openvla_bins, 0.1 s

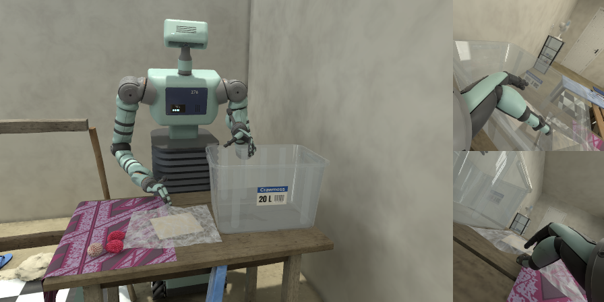R -216 202 1155, 56 79 -22, 27 -43 -86, 10, tips 13 23 104, 13 56 105, 5 36 62. L 42 -8 1132, -47 61 -64, -88 -27 39, 81, tips 13 10 103, 18 -89 104, 3 -89 105. Camera 1109, 2 -97 -24

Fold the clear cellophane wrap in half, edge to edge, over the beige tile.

127 128 130 128 128 128 33 128 128 128 128 128 128 128 128 128 128 128 128 128 128 128 255 128 128 128 128 128 128 128 128 128
